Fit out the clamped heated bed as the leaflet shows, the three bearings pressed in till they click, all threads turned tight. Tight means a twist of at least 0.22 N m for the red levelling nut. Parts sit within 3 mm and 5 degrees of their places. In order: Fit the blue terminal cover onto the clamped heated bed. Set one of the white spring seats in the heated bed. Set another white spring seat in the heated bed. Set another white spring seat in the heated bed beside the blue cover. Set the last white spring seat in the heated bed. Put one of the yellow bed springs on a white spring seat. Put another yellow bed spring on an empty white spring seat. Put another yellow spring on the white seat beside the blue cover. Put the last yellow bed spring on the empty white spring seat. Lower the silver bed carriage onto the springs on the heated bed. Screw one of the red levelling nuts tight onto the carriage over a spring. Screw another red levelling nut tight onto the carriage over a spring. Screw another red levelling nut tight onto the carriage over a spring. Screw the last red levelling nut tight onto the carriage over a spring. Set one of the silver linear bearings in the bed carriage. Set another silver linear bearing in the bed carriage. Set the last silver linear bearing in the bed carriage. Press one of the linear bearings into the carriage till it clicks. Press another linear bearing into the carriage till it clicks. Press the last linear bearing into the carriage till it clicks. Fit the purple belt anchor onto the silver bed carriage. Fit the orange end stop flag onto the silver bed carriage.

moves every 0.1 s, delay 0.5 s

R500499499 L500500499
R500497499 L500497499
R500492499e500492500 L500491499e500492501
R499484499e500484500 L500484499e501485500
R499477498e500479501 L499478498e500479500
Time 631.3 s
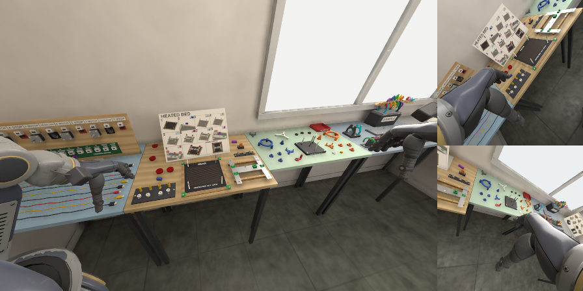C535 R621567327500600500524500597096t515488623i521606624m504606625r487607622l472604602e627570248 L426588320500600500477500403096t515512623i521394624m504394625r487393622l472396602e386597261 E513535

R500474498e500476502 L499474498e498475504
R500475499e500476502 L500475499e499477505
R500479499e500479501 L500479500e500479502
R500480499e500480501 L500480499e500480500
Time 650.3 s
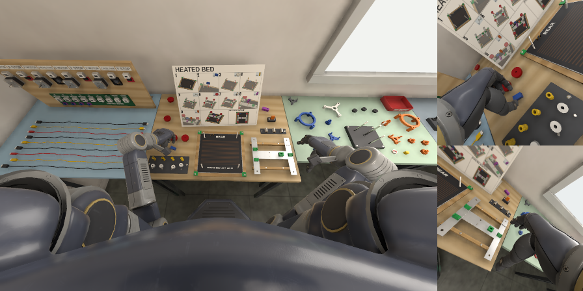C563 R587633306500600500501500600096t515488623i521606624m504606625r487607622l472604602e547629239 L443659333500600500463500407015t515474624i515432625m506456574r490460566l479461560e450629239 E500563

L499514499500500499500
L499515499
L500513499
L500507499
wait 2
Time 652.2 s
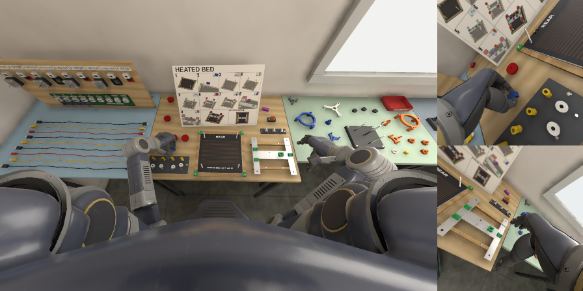C563 R587633306500600500501500600096t515488623i521606624m504606625r487607622l472604602e547629239 L443667333501600500463500407004t515468624i516442626m506457574r490460566l479461560e451629237 E500563

Lm500500497r500500497l500500498
hold
L500499500m500500497r500499498l500499498
L500495500
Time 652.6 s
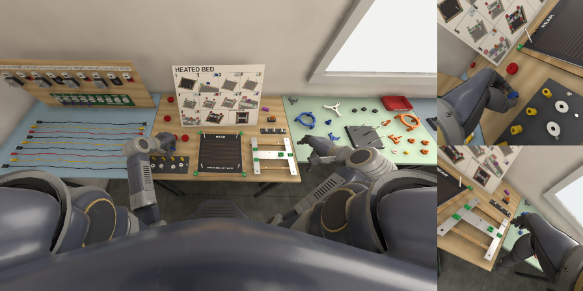C563 R587633306500600500501500600096t515488623i521606624m504606625r487607622l472604602e547629239 L443667333501600500463500407003t515468624i516443625m506456572r490460563l479460557e451629237 E500563

L502488500500499500500
L512479504500495500500m500499498r499499498l500499498
L524474508500492500500
L535474513500491500500
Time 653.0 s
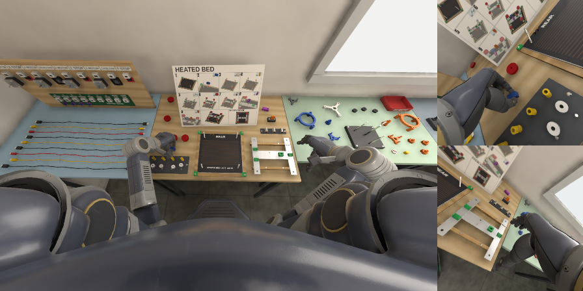C563 R587633306500600500501500600096t515488623i521606624m504606625r487607622l472604602e547629239 L443667333501600500463500407003t515467624i516443626m506456568r490460560l479460555e451629237 E500563

L544476516500490500500
L547478518500490500500
L547479518500490500500
L548479517500489500500
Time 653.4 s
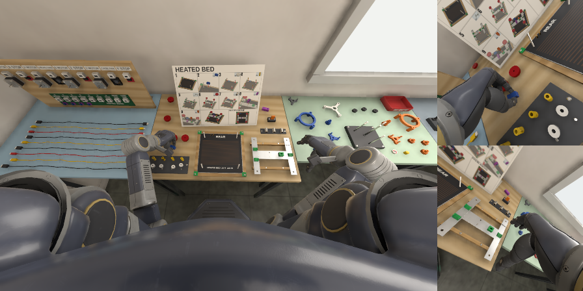C563 R587633306500600500501500600096t515488623i521606624m504606625r487607622l472604602e547629239 L446662334501600500466500406003t515467624i516443626m506456566r490459558l478459553e450629238 E500563

L548480517500489499500
L547487518500489499500
L545498517501489499500
L531519511501493499500
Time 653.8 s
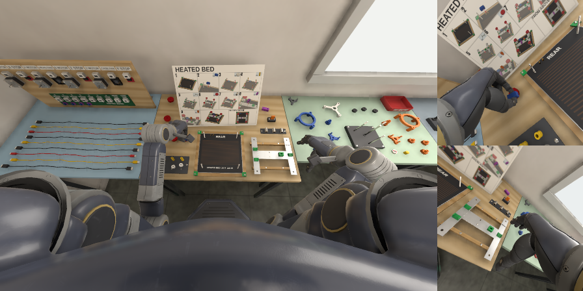C563 R587633306500600500501500600096t515488623i521606624m504606625r487607622l472604602e547629239 L464651341500600500480500402003t515467624i516443626m506455565r490458557l478459552e448630245 E500563

L515538505500498500500
L504536501
L500524499
L499515498
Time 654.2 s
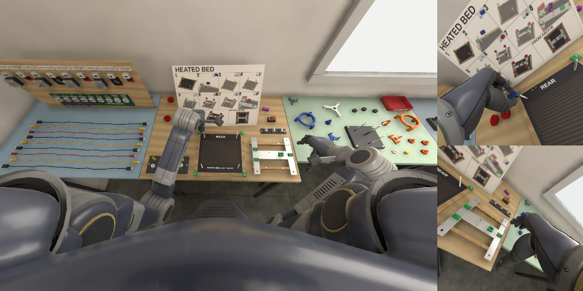C563 R587633306500600500501500600096t515488623i521606624m504606625r487607622l472604602e547629239 L485643349500600500496500400003t515467624i516443626m506455565r490458557l478459552e451628262 E500563

L499510499
hold
L499500499
hold
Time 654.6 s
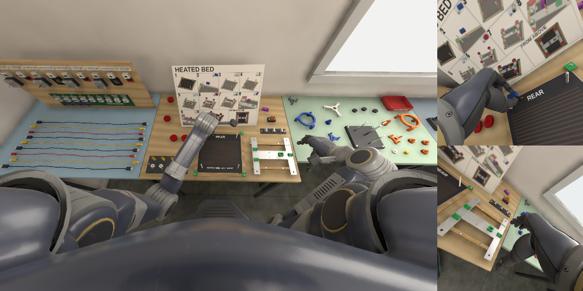C563 R587633306500600500501500600096t515488623i521606624m504606625r487607622l472604602e547629239 L494655352500600500502500400003t515467624i516443626m506455565r490458557l478459552e452628264 E500563

hold
hold
hold
hold
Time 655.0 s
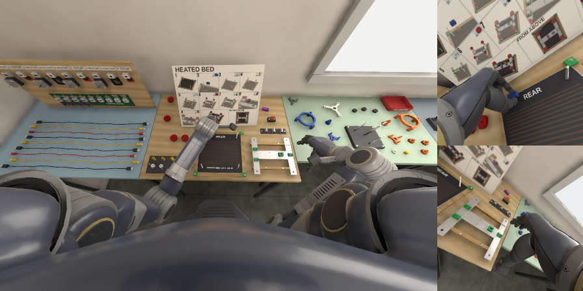C563 R587633306500600500501500600096t515488623i521606624m504606625r487607622l472604602e547629239 L494660352500600500502500400003t515467624i516443626m506455565r490458557l478459552e452628262 E500563

L500499500
hold
hold
hold
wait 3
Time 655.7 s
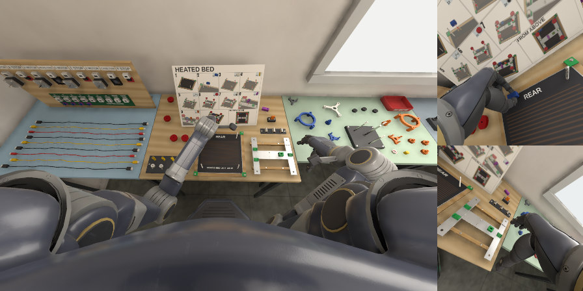C563 R587633306500600500501500600096t515488623i521606624m504606625r487607622l472604602e547629239 L494660353500600500502500400003t515467624i516443626m506455565r490458557l478459552e452628262 E500563

L499500499
L499500498501499500500
L499501498
L499501498501500500500
L499502498
L499503499
L500505499
L500505499
L500503499
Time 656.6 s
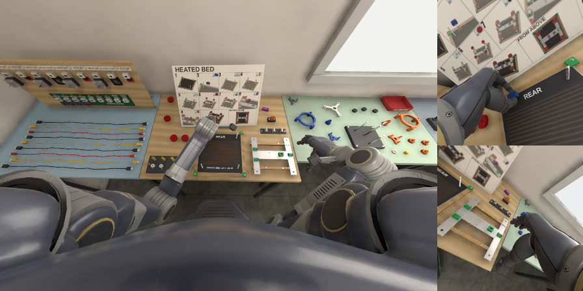C563 R587633306500600500501500600096t515488623i521606624m504606625r487607622l472604602e547629239 L494660352500600501503501400003t515467624i516443626m506455565r490458557l478459552e451628262 E500563

hold
hold
hold
hold
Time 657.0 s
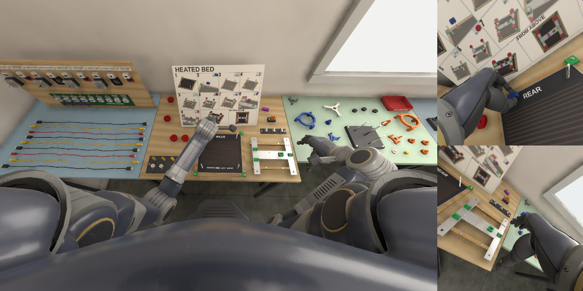C563 R587633306500600500501500600096t515488623i521606624m504606625r487607622l472604602e547629239 L494662352500600501503501400003t515467624i516443626m506455565r490458557l478459552e451629261 E500563

L499502499
L499504499t501494499i501506498
L499503499t500498499i500502499
Lt500501500i500499500
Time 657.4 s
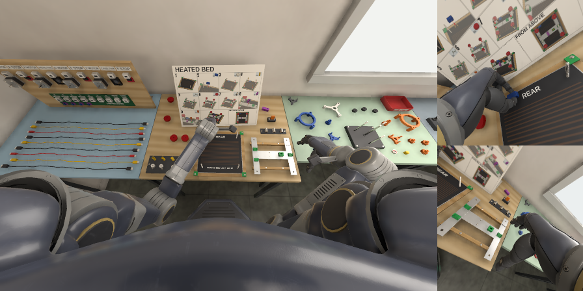C563 R587633306500600500501500600096t515488623i521606624m504606625r487607622l472604602e547629239 L494663352500600501503501400003t515467624i516443626m506455565r490458557l478459552e451629261 E500563

Lt500502500i500498500
Lt500503500i499497500
Lt500504500i499496500
Lt500507500i499490500m500500502r500501504l500500502
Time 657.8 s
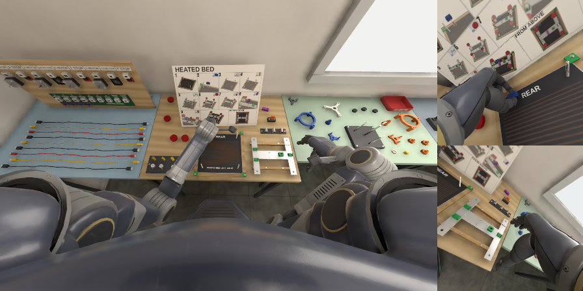C563 R587633306500600500501500600096t515488623i521606624m504606625r487607622l472604602e547629239 L494664352500600501503501400003t515467624i516443626m506455565r490458557l478459552e451629261 E500563

Lt500504500i499492500m500501507l501502505
Ll500501504
Lm500499504r500500502l500500502
Li500500499m500500502r500500502l501501503
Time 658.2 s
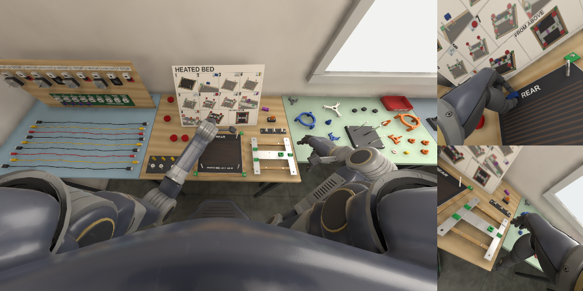C563 R587633306500600500501500600096t515488623i521606624m504606625r487607622l472604602e547629239 L494664352500600501503501400007t515470624i516441626m506455565r490458557l478459552e451629261 E500563

Lm500500502
Lr500500502l501501503
Lm500500502r500500502
Lr500500502l500500501
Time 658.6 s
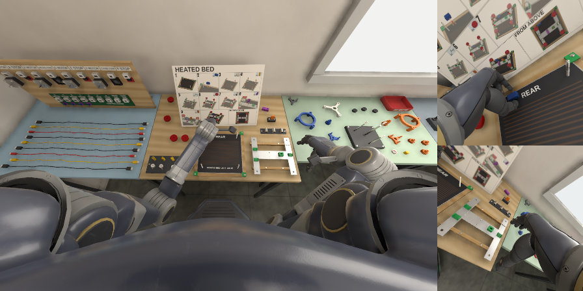C563 R587633306500600500501500600096t515488623i521606624m504606625r487607622l472604602e547629239 L494664352500600501503501400016t514475624i515431626m507456571r490459561l478460556e451629261 E500563

Lr500500502
hold
L500499499
L500495499
L499488499
L498481497500498500500
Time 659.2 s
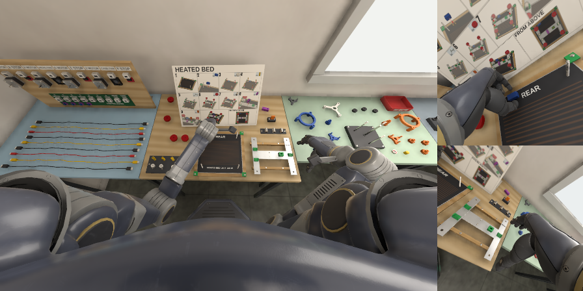C563 R587633306500600500501500600096t515488623i521606624m504606625r487607622l472604602e547629239 L494664352500600501503501400016t514475624i515431625m507456574r490459565l479461560e451629261 E500563

L496475494500495500500
L491470485500493500500
L485469474500491500500
L480476465499490500500
L476484460499490500500
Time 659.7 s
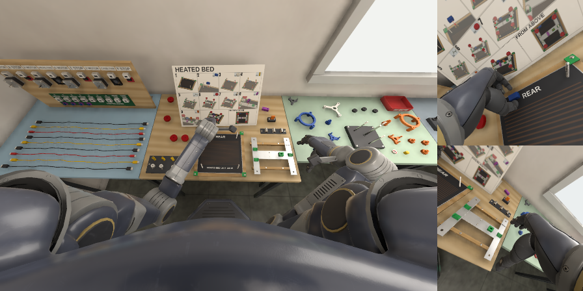C563 R587633306500600500501500600096t515488623i521606624m504606625r487607622l472604602e547629239 L494662352500600501503501400016t514475624i515431625m507456574r490459566l479461560e451629261 E500563

L474488458499491500500
L475489458499491500500
L475489458499491500500
L476489459499491500500
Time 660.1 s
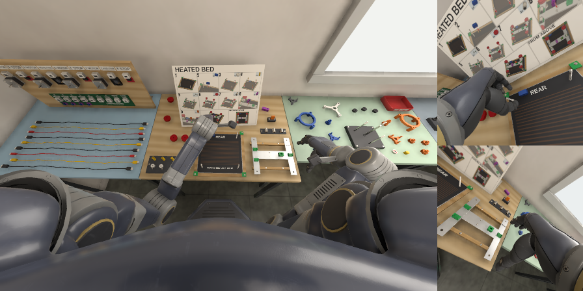C563 R587633306500600500501500600096t515488623i521606624m504606625r487607622l472604602e547629239 L490650346500600502513502401016t514475624i515431625m507456574r490459566l479461560e451629259 E500563

L480491466499493500500
L485494475499495500500
L492497487
L498499495
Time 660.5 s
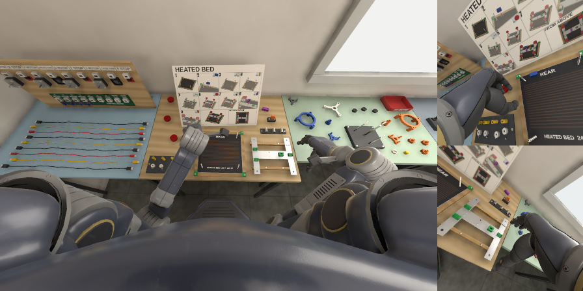C563 R587633306500600500501500600096t515488623i521606624m504606625r487607622l472604602e547629239 L479643329500600501527501404016t514475624i515431625m507456574r490459566l479461560e446630246 E500563

hold
hold
hold
hold
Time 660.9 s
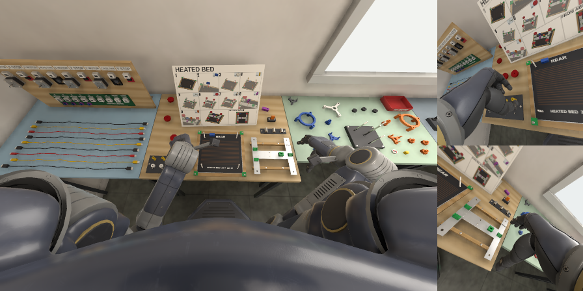C563 R587633306500600500501500600096t515488623i521606624m504606625r487607622l472604602e547629240 L470639314501600500538500407016t514475624i515431625m507456574r490459566l479461560e442628234 E500563

Lt500501500i500499501
Lt500508501i499489502
Lt500522502i499476502
Lt501531500i501471499
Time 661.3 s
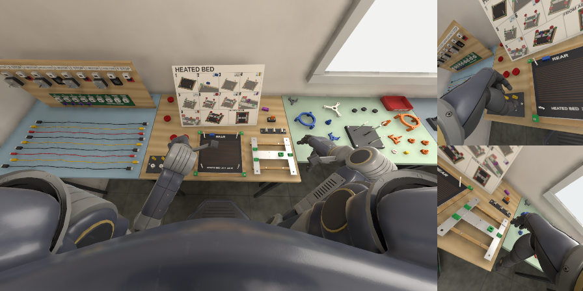C563 R587633306500600500501500600096t515488623i521606624m504606625r487607622l472604602e547629239 L470639313501600500538500408016t514475624i515431625m507456574r490459566l479461560e441628233 E500563

Lt501528497i502476496
hold
Li500494498
hold
hold
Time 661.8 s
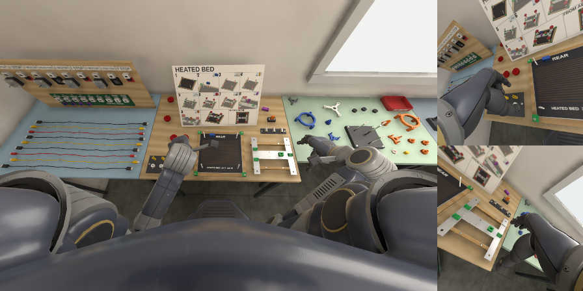C563 R587633306500600500501500600096t515488623i521606624m504606625r487607622l472604602e547629239 L470639313501600500538500408041t514490627i514412628m507456574r490459566l479461560e441628233 E500563

hold
hold
hold
hold
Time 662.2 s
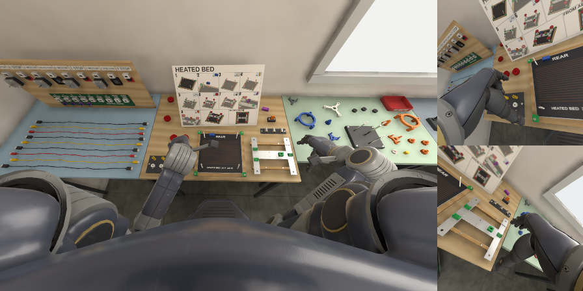C563 R587633306500600500501500600096t515488623i521606624m504606625r487607622l472604602e547629239 L470639313501600500538500408071t515512623i515396624m507456574r490459566l479461560e442628233 E500563

L495503498501498500500t500488501i500507501
L491507497501496499500t500484500i500512501
L490508496501495499500t500485497i500511500
L490508496501496499500t500489491i500506498
L490508496501496499500t501488484i500508488
L490508496501495498500t501489486i501512482
L490508497501495499500t500488491i501510485
L490508497501496499500t500490497i501509493
